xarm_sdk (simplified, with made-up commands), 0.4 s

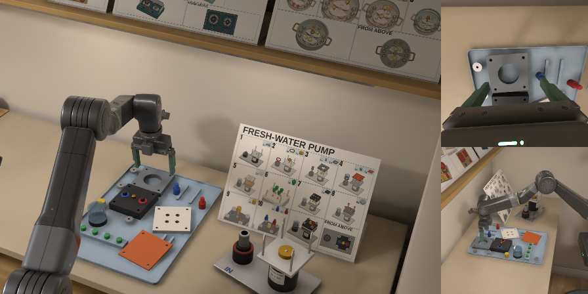R 779 -13 79, 5 -5 -100, -12 -99 4, 110. Base. Camera -711 -540 1219, 81 17 -56, 23 -97 4
arm.set_servo_cartesian([778.9, -12.9, 79.5, 177.6, -3.0, -6.5])
arm.set_gripper_position(850)
base.move(0.0, 0.0, 0.0)

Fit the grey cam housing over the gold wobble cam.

arm.set_servo_cartesian([789.4, 1.2, 58.2, 177.8, -3.2, -7.1])
